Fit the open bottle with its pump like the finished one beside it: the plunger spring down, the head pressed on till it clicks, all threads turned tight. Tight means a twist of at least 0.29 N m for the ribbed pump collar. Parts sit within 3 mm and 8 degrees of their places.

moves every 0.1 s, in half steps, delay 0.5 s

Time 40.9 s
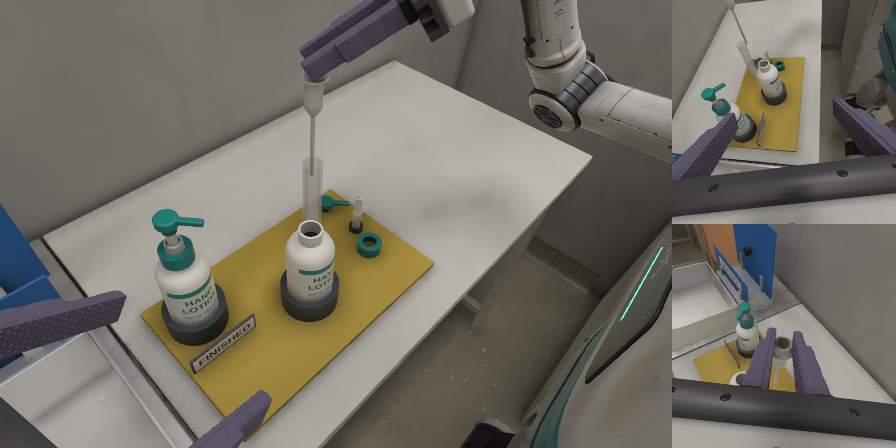C547 R492561363419558490487500599022e586581393 L474575285538563568585505448128e482576188

R500502500
hold
hold
hold
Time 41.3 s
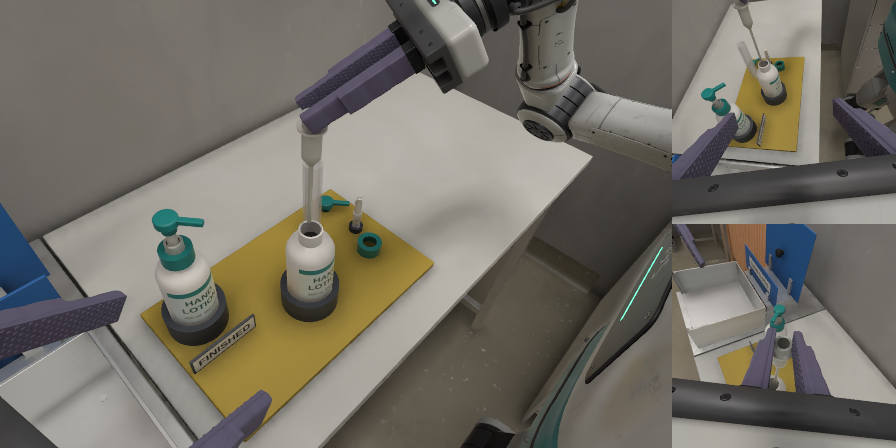C547 R493565348420557483479499598022e583584390 L474575285538563568585505448128e482576188

R500530500
R500564500
R500590500e536570491
R500602500
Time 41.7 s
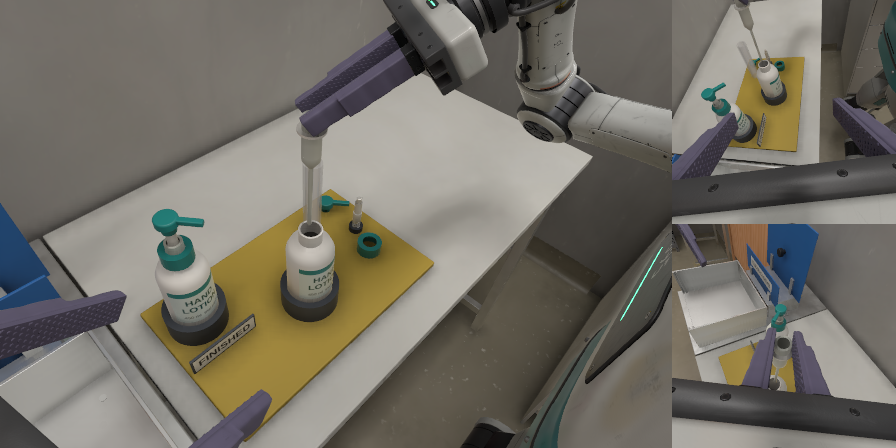C547 R493565348420558483479500598022e583585390 L474575285538563568585505448128e482576188

R500600500
R500586500
R500574500
R500564500
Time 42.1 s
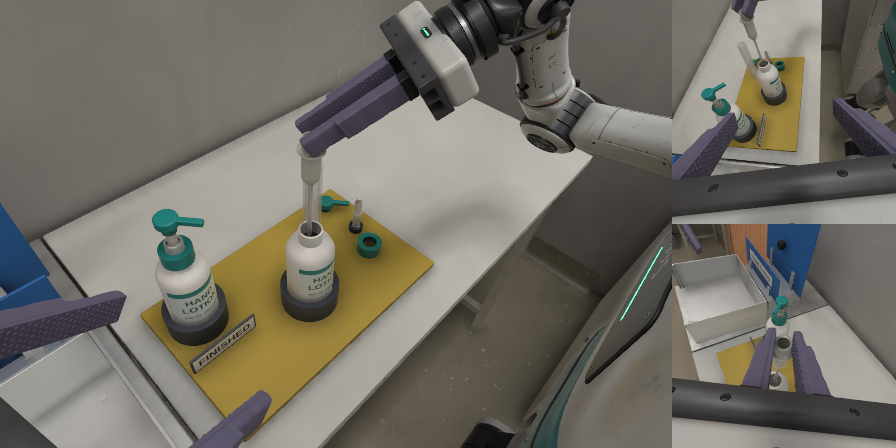C547 R492575348420557483479499598022e586589390 L474575285538563568585505448128e482576188

R502554501
R500542500
R501524498
R500508500
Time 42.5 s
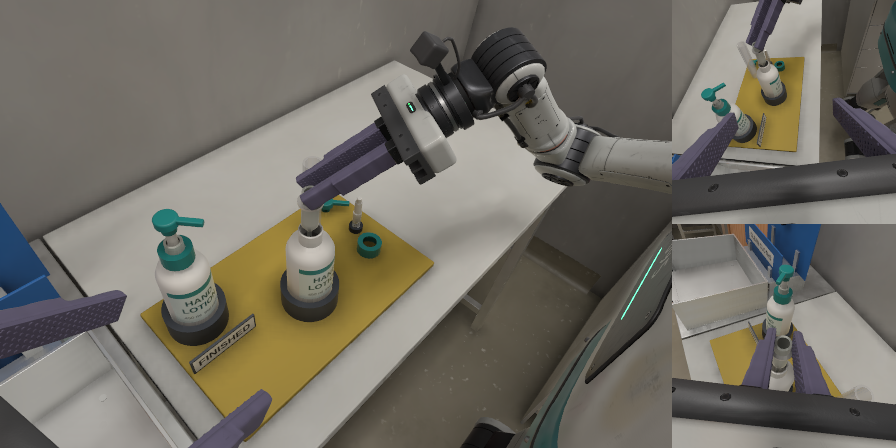C547 R492595348420557483479500598022e596604387 L474575286538563568585505448128e482576188

hold
hold
R500504500500500497522
hold
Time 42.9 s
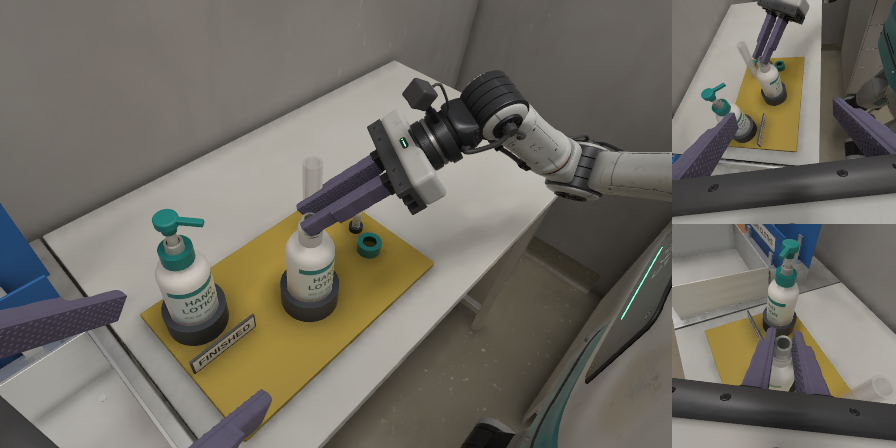C547 R492606348420557483478500598022e602610385 L474575286538563568585505448128e482576188

hold
R502502501500500500500
hold
hold
R513490503
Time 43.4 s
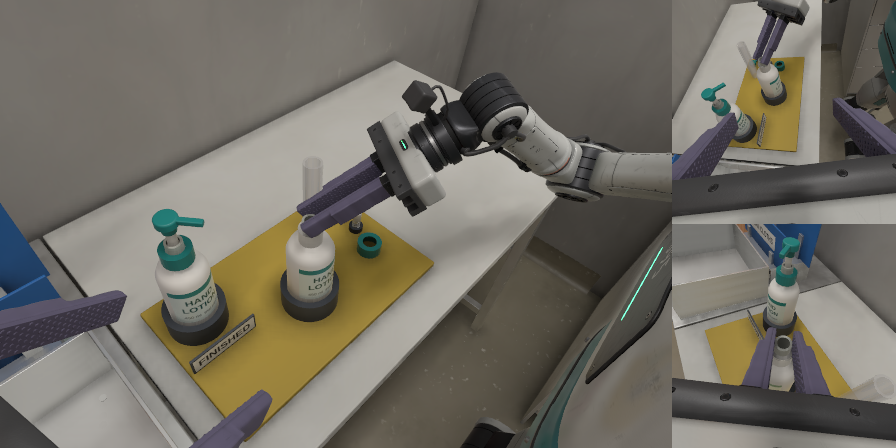C547 R492606348420557483479500598022e602611385 L474575285538563568585505448128e482576188

R540476512500502500500
R563478531500508500500
R576498552500512497500
R579520567498516499500
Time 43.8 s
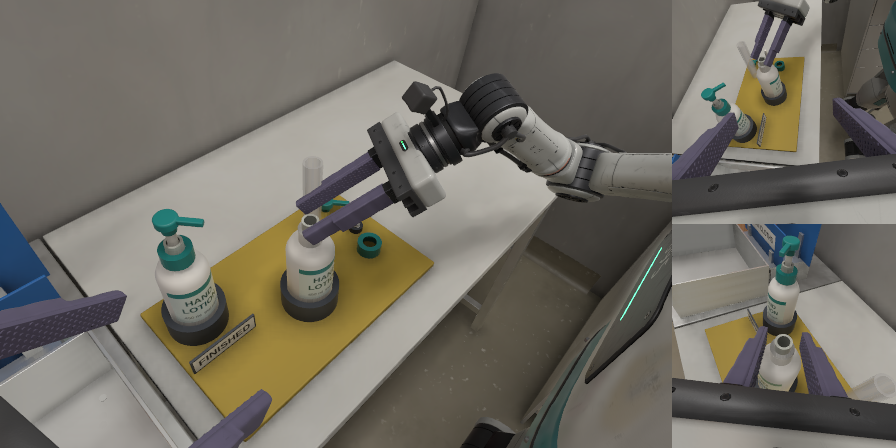C547 R493606348420558482478500598044e602611385 L474575286538563568585505448128e482576188

R577538576500520500500
R572550582500524500500
R563558585500524500500
R549566582500522500500
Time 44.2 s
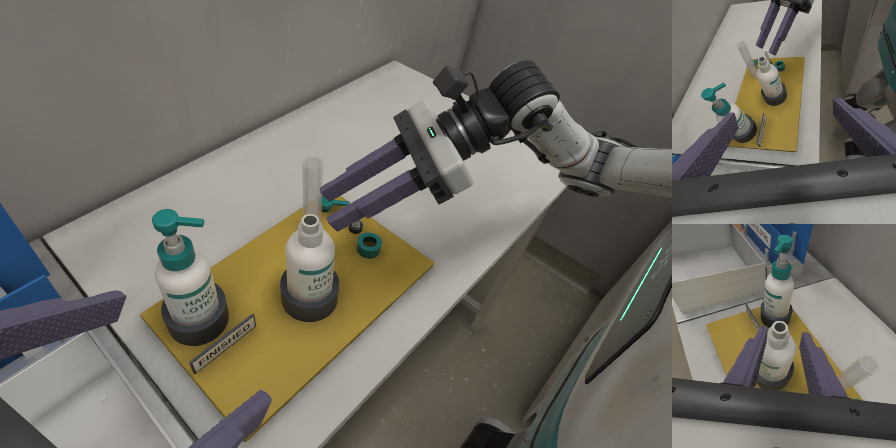C547 R500603351420557485481500598044e608609388 L474575285538563568585505448128e482576188

R535572580500520500500
R513566563501516498500
R488550537503510500500
R476532517
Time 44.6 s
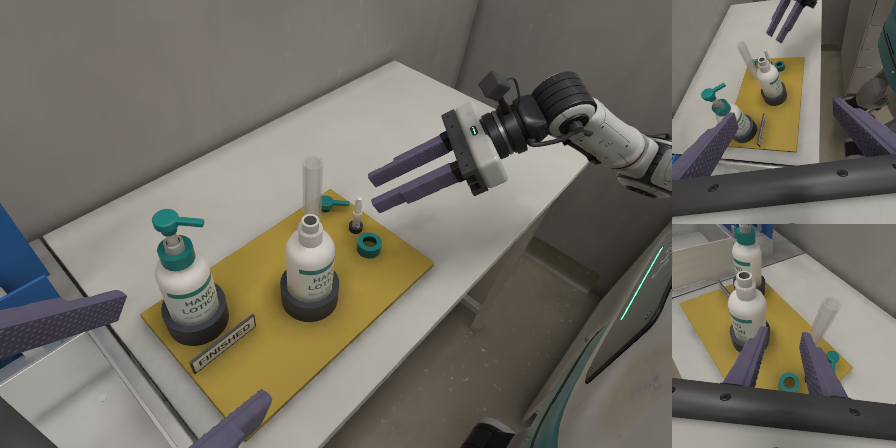C547 R519611369418558498498500600044e634609388 L474575285538563568585505448128e482576189

R485518506500502500500
R495506503
hold
hold
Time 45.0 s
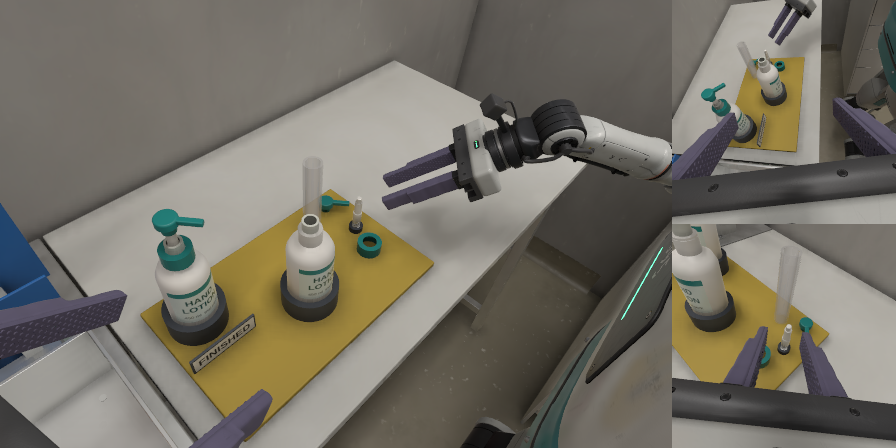C547 R525624383419558508510500599044e651608383 L474575286538563568585505448128e482576188

hold
hold
hold
R477516502
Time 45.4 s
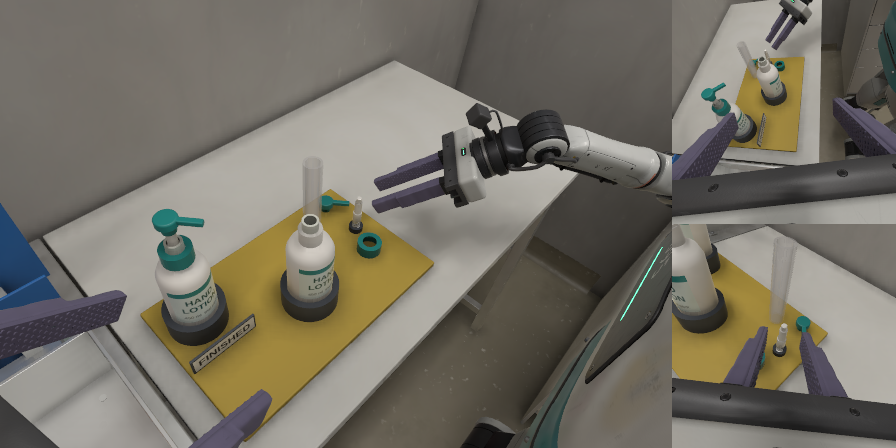C547 R521629386419557510512500599044e648612382 L474575285538563568585505448128e482576188

R458530504
R457530506
R469522503
R483512502
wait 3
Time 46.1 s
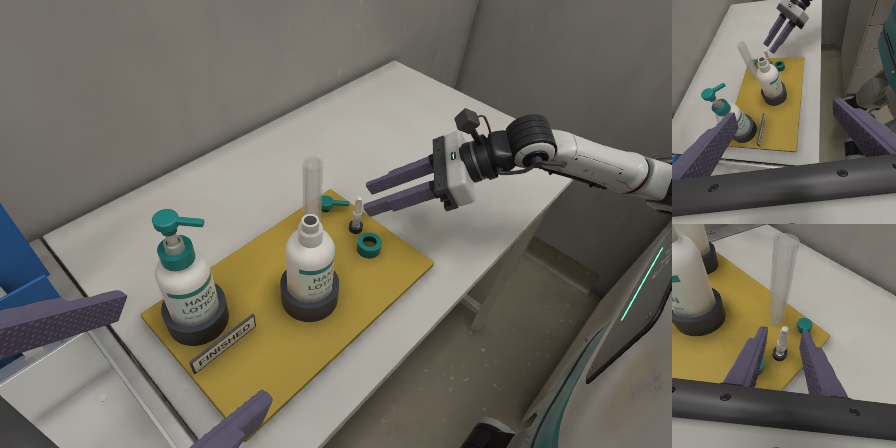C547 R517632386419557510512500599044e644615381 L474575285538563568585505448128e482576188

R500500500500500500460
R500500500500500500460
R500500500500500500460
R500500500500500500470
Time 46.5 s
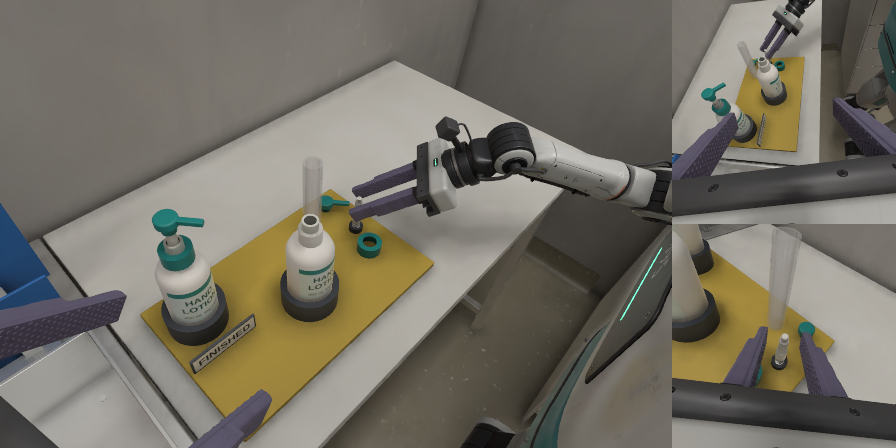C547 R513635387419557510512500599044e640617380 L474575285538563568585505448128e482576188

hold
hold
R498478499
R498442496500496500500
R493412486500492500500
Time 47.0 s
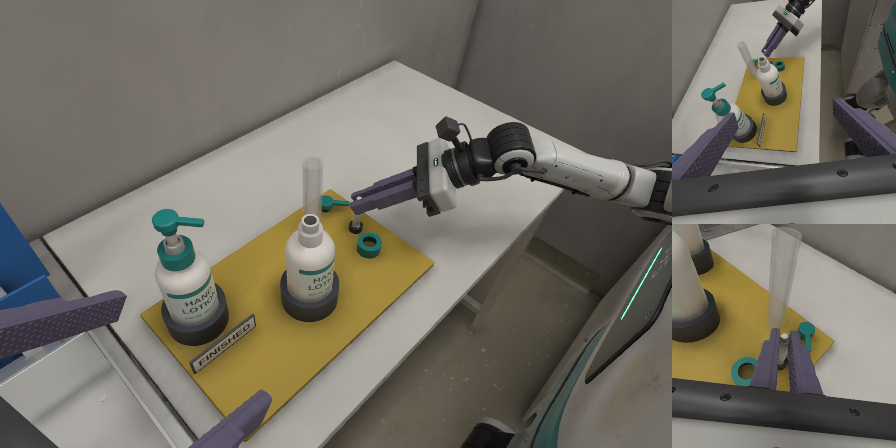C547 R513635387419557510512500599012e640617380 L474575285538563568585505448128e482576188

R487396471498488499500
R480394458498484499500
R473398447501482498500
R468406438500482500500
R465410432500482500500
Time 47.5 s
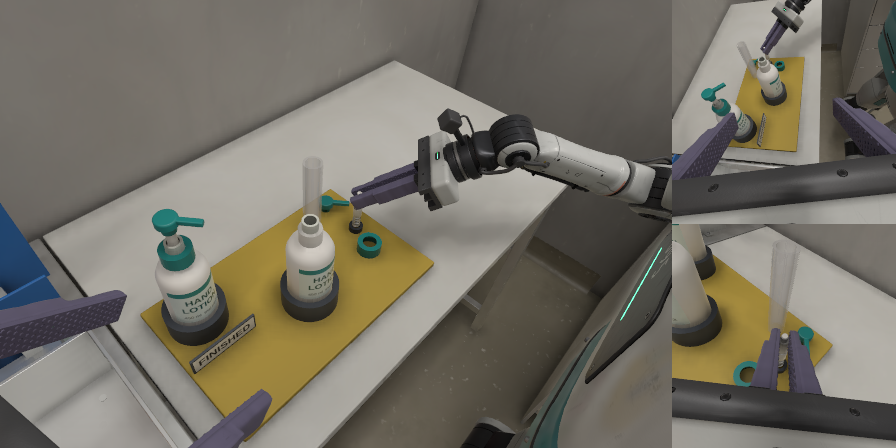C547 R512629386419557509511500599011e638616382 L474575286538563568585505448128e482576188

R461416427500480500500
R459422420499480502500
R456436418499484502500
R458454419499488502500
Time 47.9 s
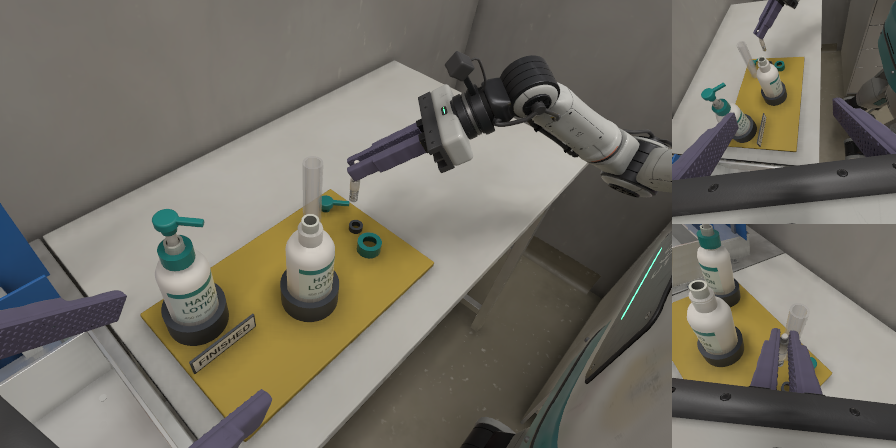C547 R508607378419558501501500600011e625609390 L474575286538563568585505448128e482576188

R465480435500490503500
R481508464
R493520486499496502500
R498516493
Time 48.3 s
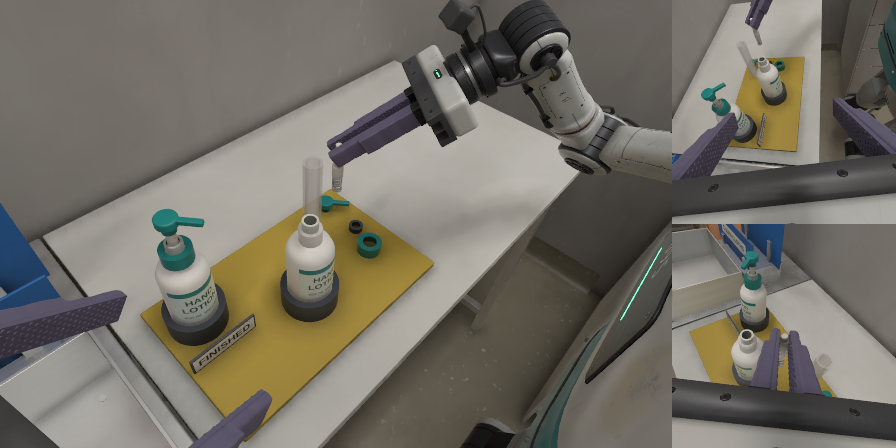C547 R500588362419558489486500599011e604600393 L474575286538563568585505448128e482576188

R500508497
hold
hold
hold
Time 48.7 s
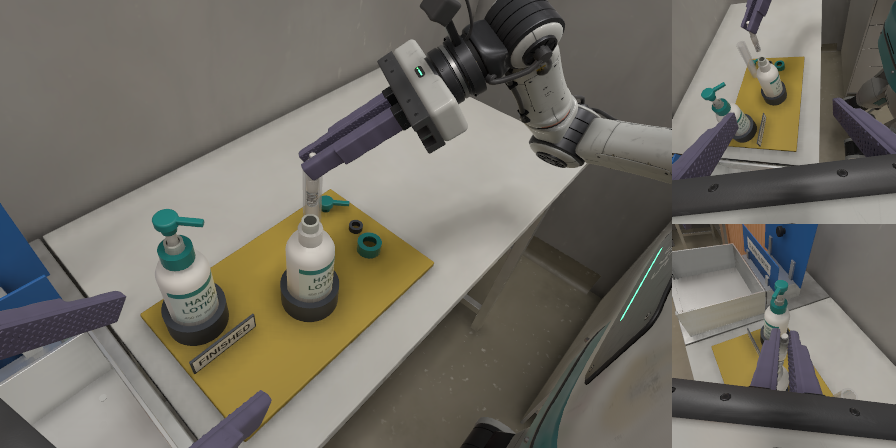C547 R493584349420558484480499598011e592597390 L474575285538563568585505448128e482576188

hold
hold
R500510500
R501522498
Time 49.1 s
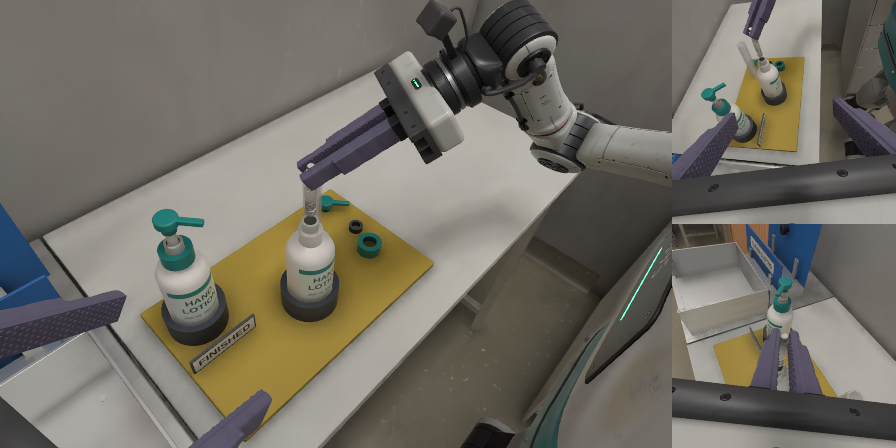C547 R493586348420557482478500598011e593599389 L474575285538563568585505448128e482576188

R501532498
R500540500
R502544501
R502544501
R500542500
R499536502
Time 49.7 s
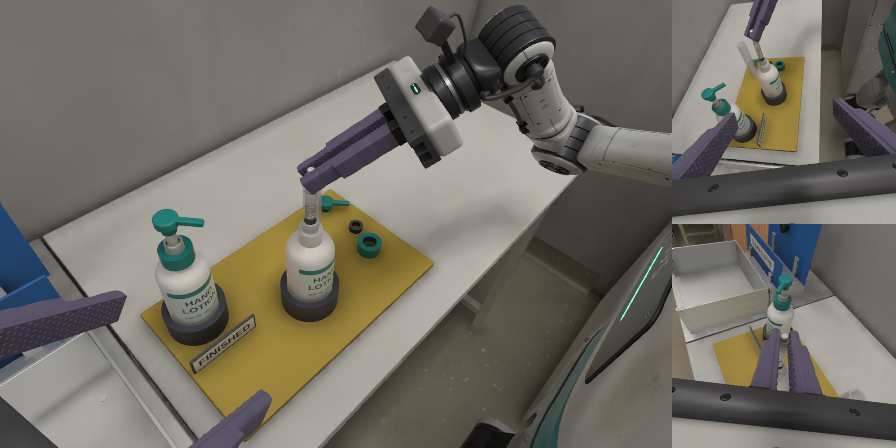C547 R493588348420557482478500598011e594600389 L474575285538563568585505448128e482576188

R499522502
hold
hold
R500502500501500498540
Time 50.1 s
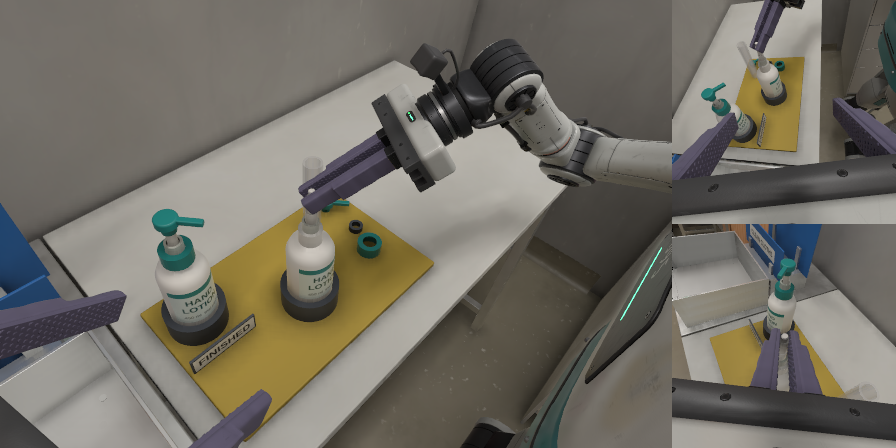C547 R493597348420557482478500598011e599605388 L474575286538563568585505448128e482576188

R500502500501500498540
R500502500500500500540
R500502500500500500540
R500498500500500500536
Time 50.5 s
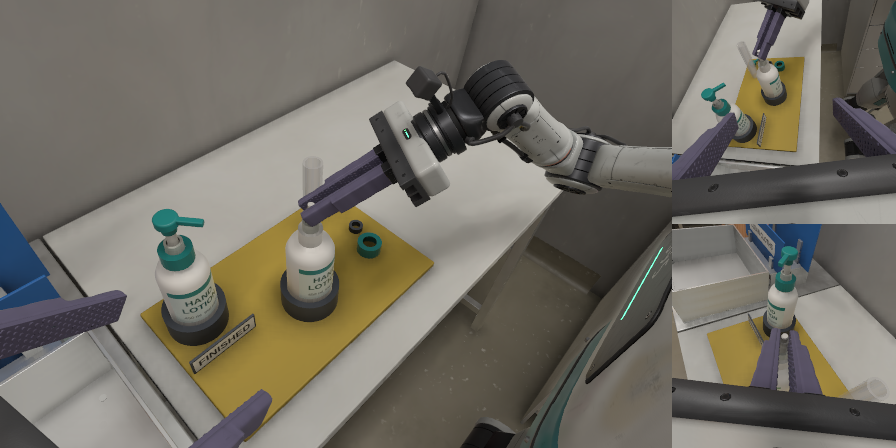C547 R493602348420557482478500598011e601608387 L474575285538563568585505448128e482576188

R500498500
hold
hold
hold
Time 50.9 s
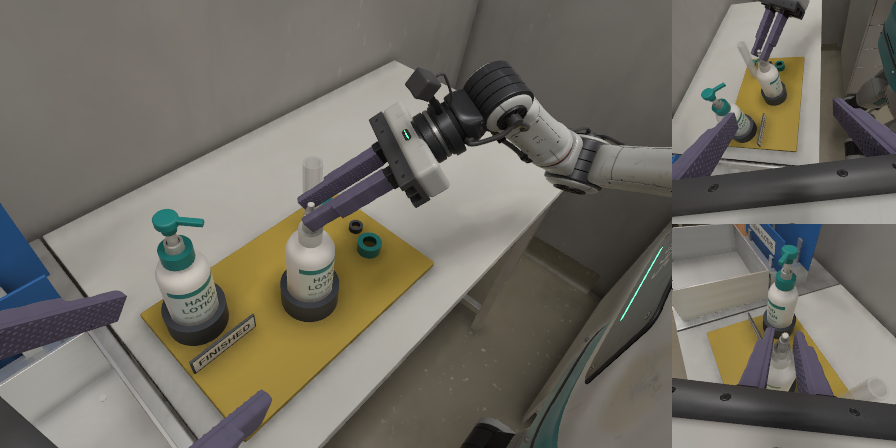C547 R493602348420557482478500598037e601608387 L474575285538563568585505448128e482576188

hold
R515490504504498498500
R544472513509496495500e512480520
R566474533523484488500e522458533
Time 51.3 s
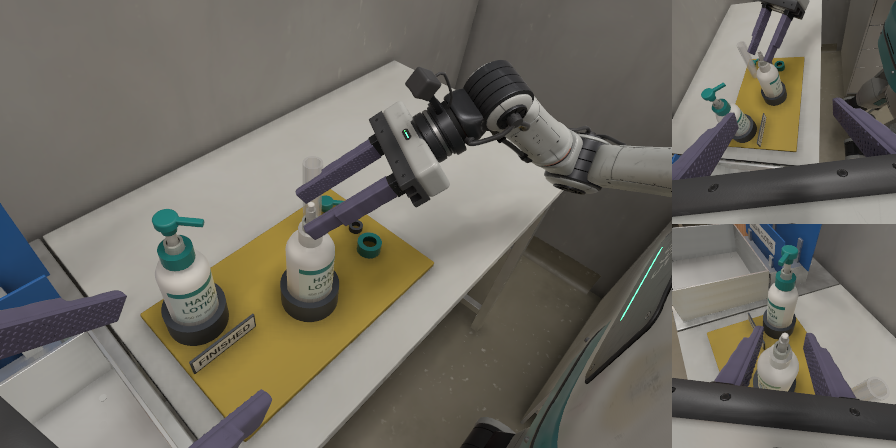C547 R493602348420557482478500598062e601608387 L474575285538563568585505448128e482576188

R574496558542468475500e523434545
R567526573554454462500e514426543
R557554575560442456500e499434530
R546574566556432453500
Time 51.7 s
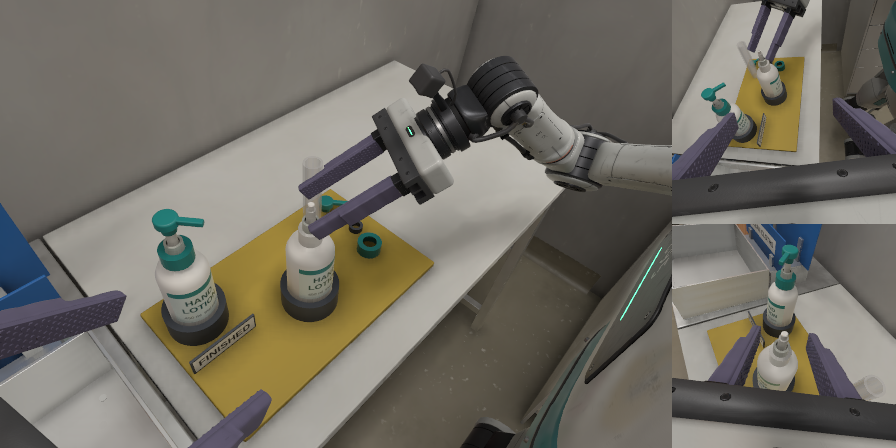C547 R494601348420558482478499597062e601607388 L474575285538563568585505448128e482576188

R538586554551428451500
R531596541541424450500
R527606530532422448500e451468494
R521602522524434455500e455460495
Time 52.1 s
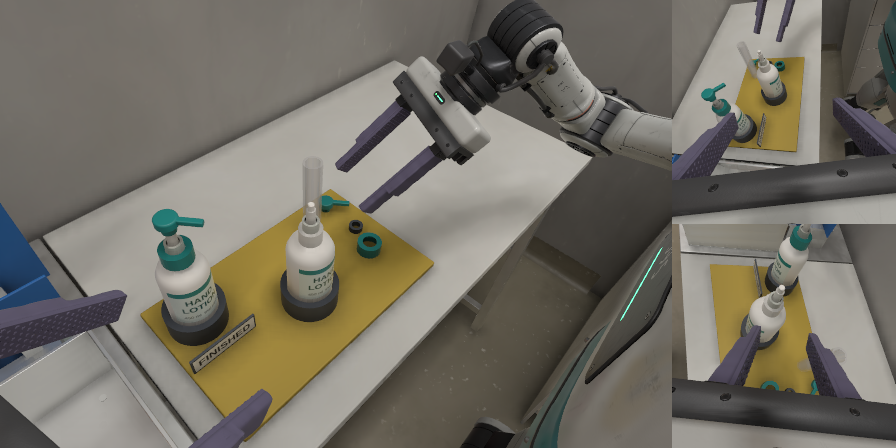C547 R509601359435575486456478587062e606595396 L474575286538563568585505448128e482576188

R513586513515454469500e465478492
R506562505508474484500
R503532500502488494500
R500510500
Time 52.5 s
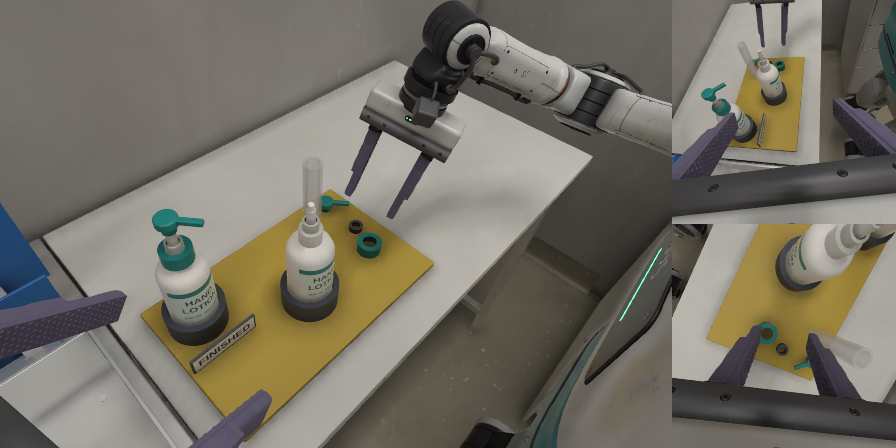C547 R518622372478597494408481533062e600586398 L474575285538563568585505448128e482576188

R500502500500500500500
hold
hold
hold
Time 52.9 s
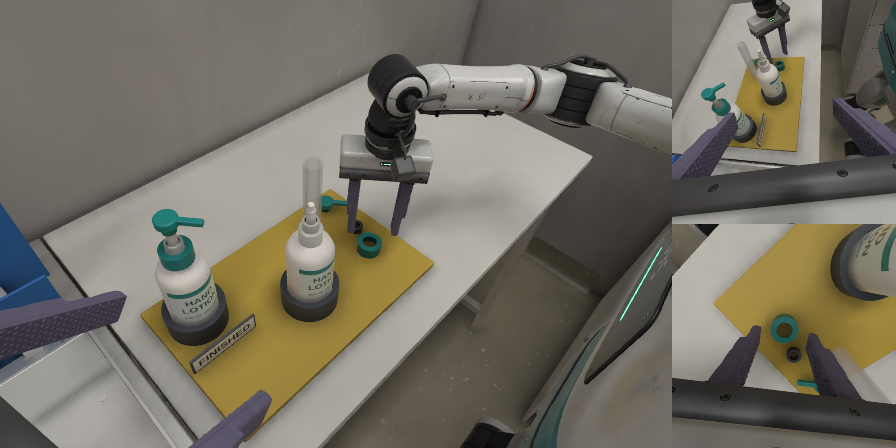C547 R520638374500600500400500503062e592582396 L474575285538563568585505448128e482576188

hold
R497526500
R497552500
R499556502
R499540502
R500522500
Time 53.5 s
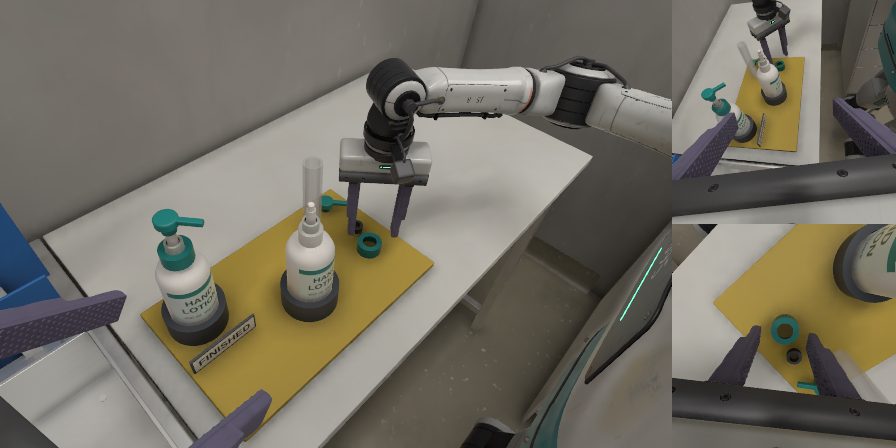C547 R521639374500600500400500502062e592582396 L474575285538563568585505448128e482576188

hold
hold
hold
R500500500500500500460 L500500500500500500472
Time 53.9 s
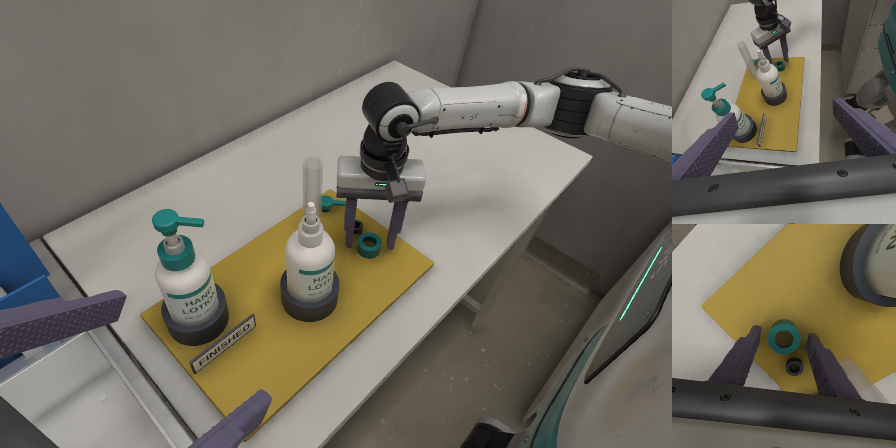C547 R520648375500600500400500502062e592586395 L474575286538563568585505448128e482576188

R500500500500500500460
R500500500500500500460
R500500500500500500460
R500500500500500500460
R500500500500500500490
R500474500500492500490 L508516519501496498500
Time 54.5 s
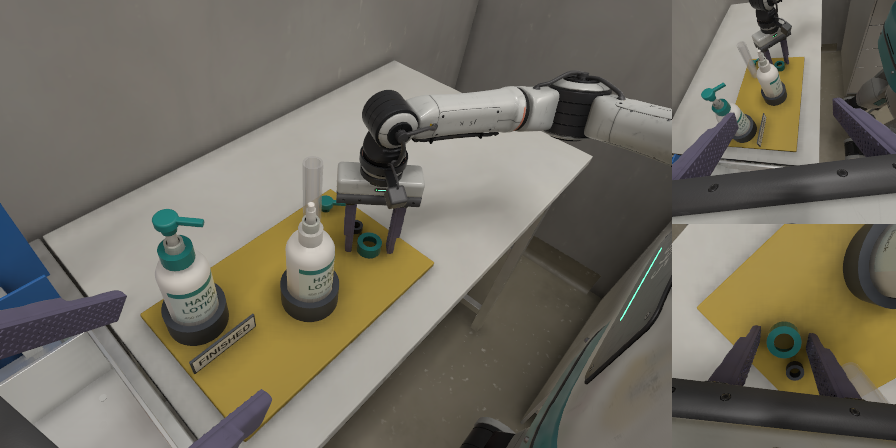C547 R520650375500600500400500502062e592587394 L474575285538563568585505448128e482576188

R498432499500480500490 L520546555503490497500
R494396495500460500500 L529568581505486497500
R490378490500440500500e477422507 L535576590507482495500
R483374483500424500500e470400502 L535578593508478494500
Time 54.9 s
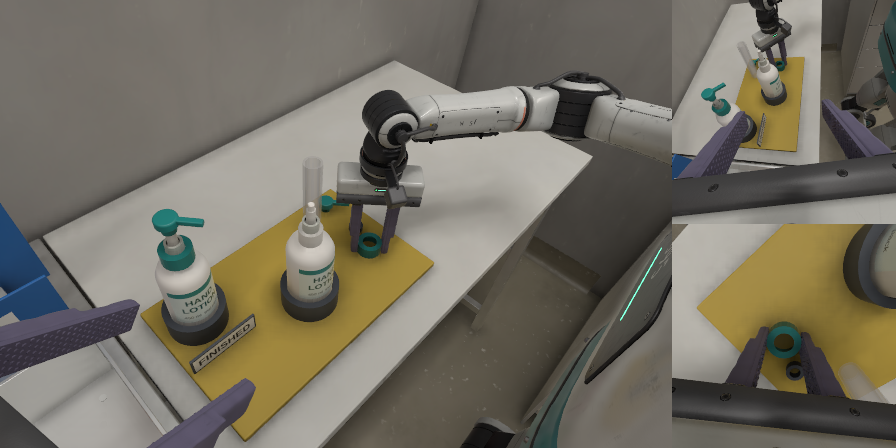C547 R520650375500600500400500502042e592587394 L474575285538563568585505448100e482576188

R475376477500414497500e464388491 L534576595509476495500e502520504
R465380467500410497500e458388476 L531576595509476495500e495538525
R456386459500406500500e454396462 L532576593511478493500e495566545
R447396451500406500500e448406447 L533572592511482493500
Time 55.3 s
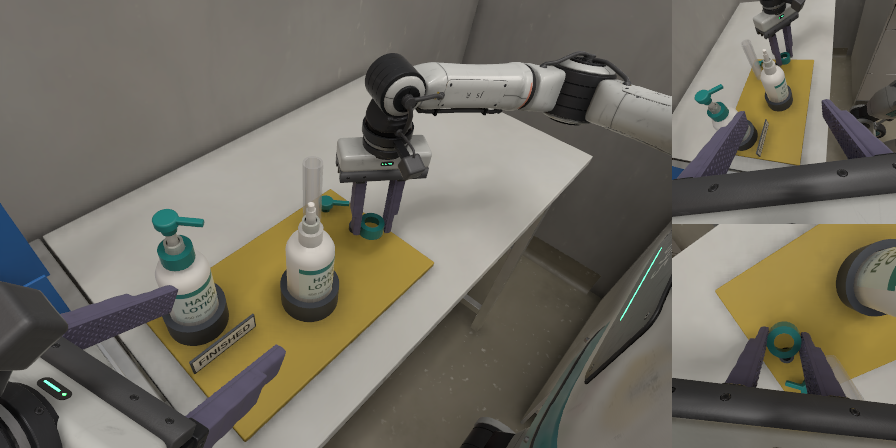C547 R519634374500600500402500480042e591581396 L479586298534561572589505455100e482580189

R437406441500408500500e435426431 L531566582507486495500
R429430432499416502500 L525548561505490497500
R425462428499428502500 L512526530
R436496442502444501500 L502510510
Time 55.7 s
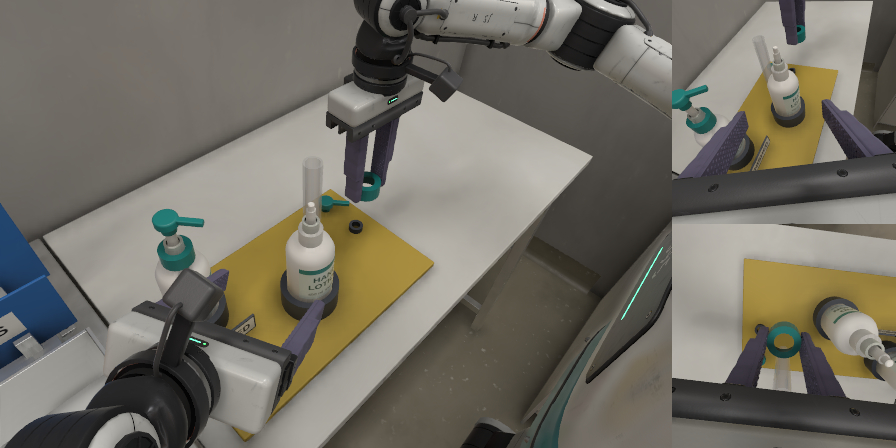C547 R513607368500600500434500424042e583558394 L486603318524555580595502470100e482587193

R461530466502464501500 L499502502500498500500
R485542487500480503500
R494526498 L502500501
R497510500499498502500
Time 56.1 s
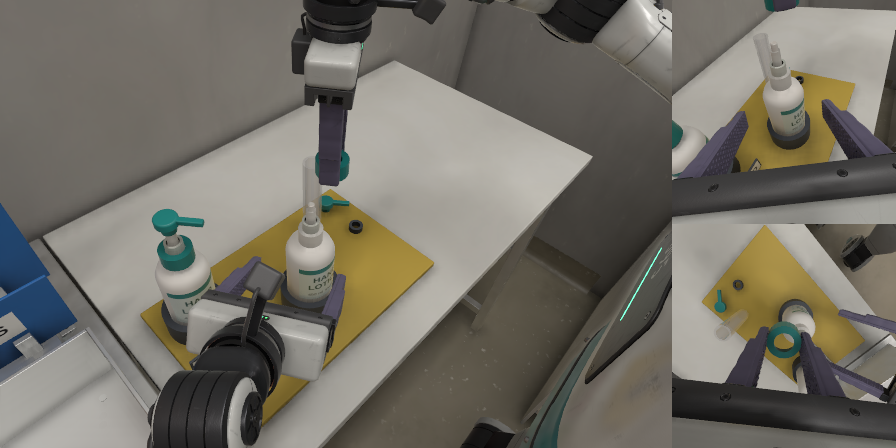C547 R499589354501600499494499400042e570542379 L492615334518550585598500479100e482603205

hold
hold
hold
hold
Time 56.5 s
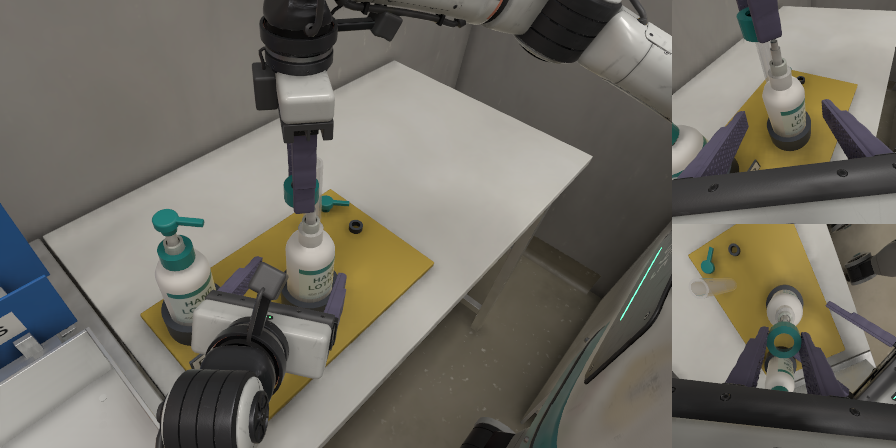C547 R492594348500600500519500402042e561544370 L492615334517550585598500480100e483605205

hold
R512520502 L503524518500500500488
R522542502 L508550538
R517552504 L510560547
R507550504 L510558547
R503540500 L509546543
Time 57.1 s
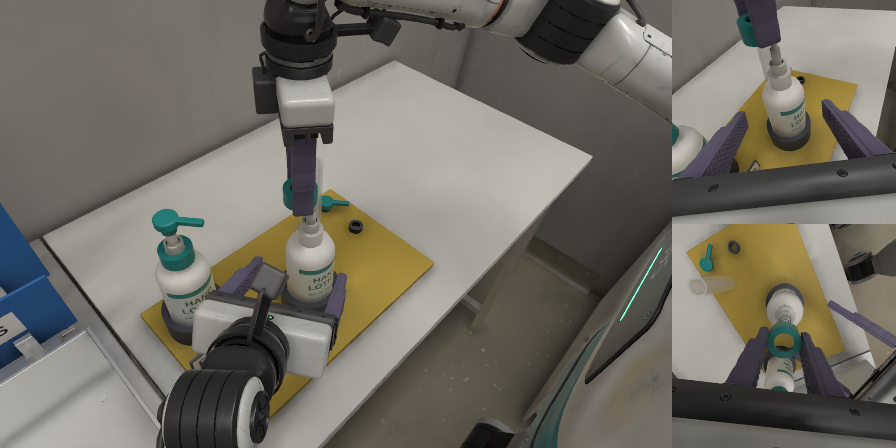C547 R491595348500600500519500402042e561544370 L492615334517550585598500480100e483605205

R500528500 L508532540
R500520500 L507522539
R500516500 L506520533
L504512521
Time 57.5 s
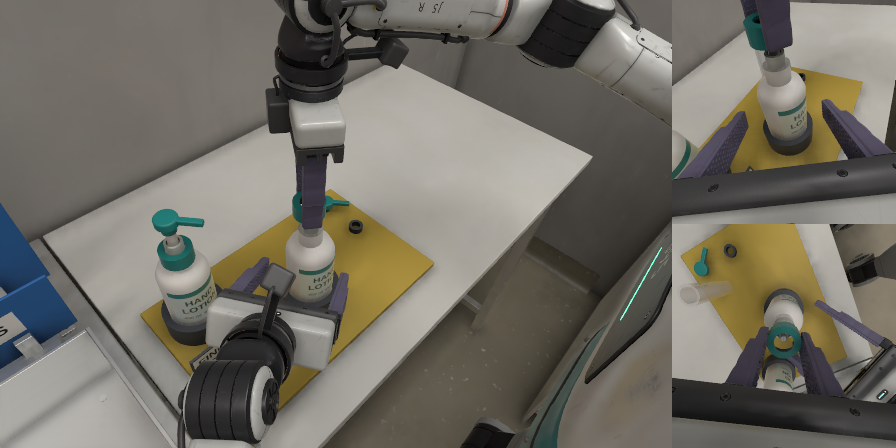C547 R495602348500600500519500402042e564548375 L493624341518550585598500480099e485611211

hold
hold
hold
hold
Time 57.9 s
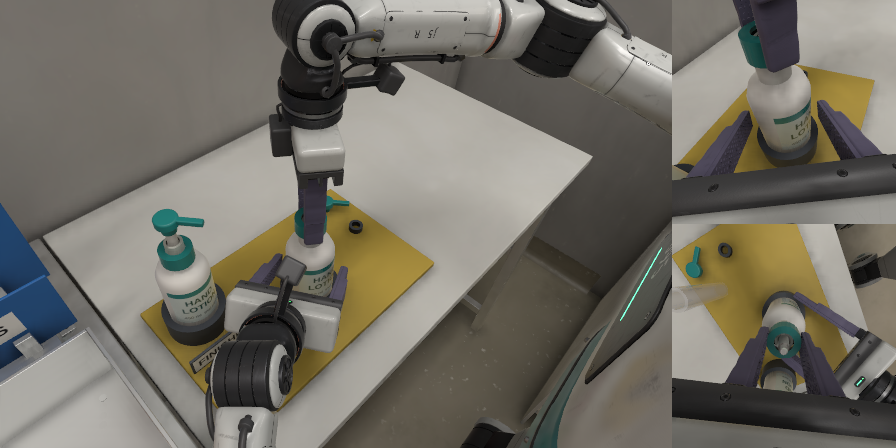C547 R495609348500600500519500402042e564552376 L495632350518550585598500480088e487618220

R500502500 L500500500500500500460
R500504500 L500500500500500500460
R500506500 L500500500500500500460
R500504500500506500500
R502504501500542500500 L500500500500500500460
R502504501500582500500 L500500500500500500460
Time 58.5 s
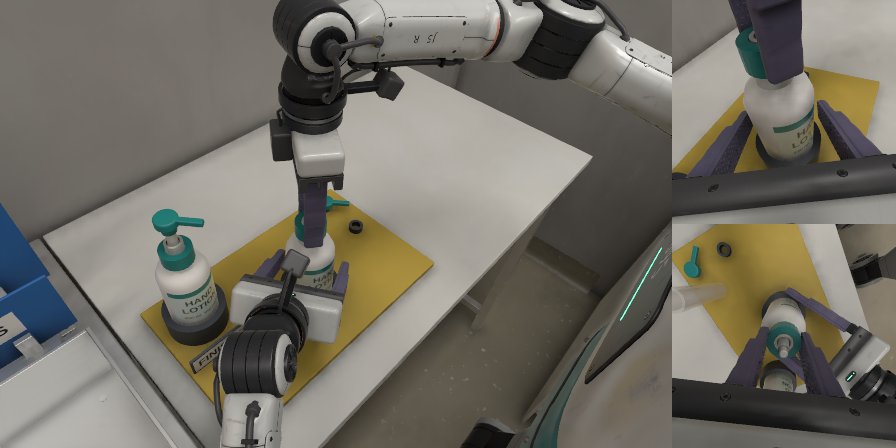C547 R495610348500600500519500402042e564552376 L496634353517550585598500480088e488619223

R500504503501600498500 L500500500500500500490
R499506502501604498500 L500500500500500500490
R499506502500604500500 L500500500500500500490
R502506501500604500500
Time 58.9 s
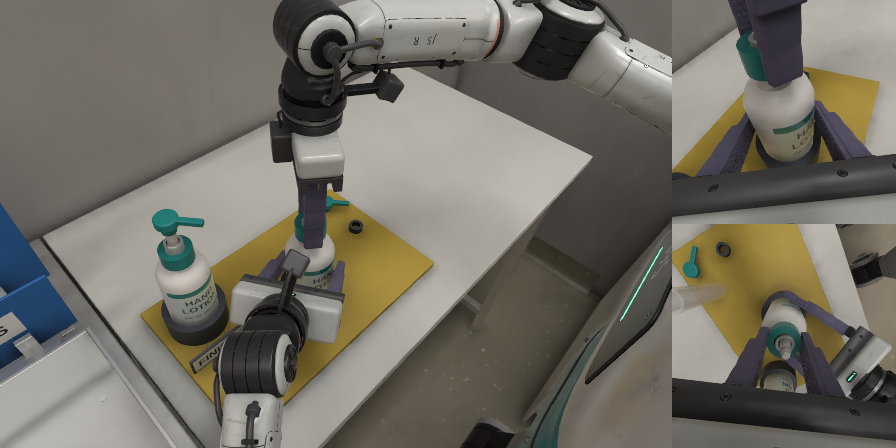C547 R495610348500600500517500401042e564553377 L496634353517550585598500480069e488619223

R502506501500604500500
R500504500500604500500
R500504500500604500500
R499504502500604500500
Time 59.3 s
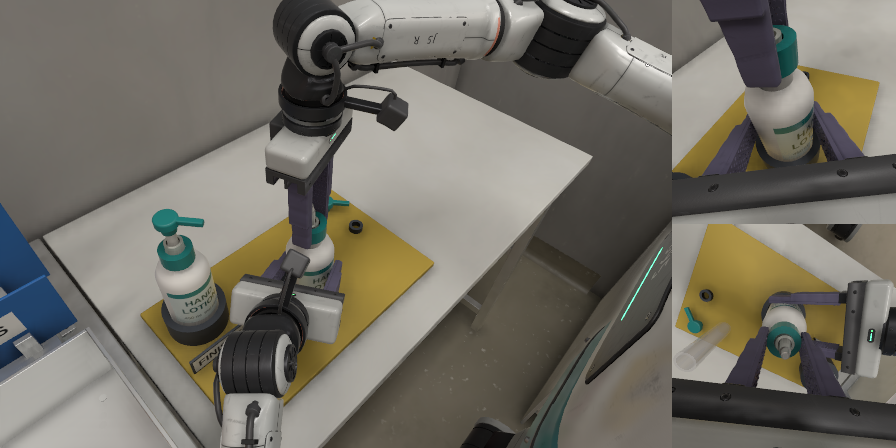C547 R495610348500600500452500412042e564552376 L496634353517550585598500480067e488619223

R499504502500604500500e501488498
R499504502500604500500
R500504500500604500500
R500504500500604500500
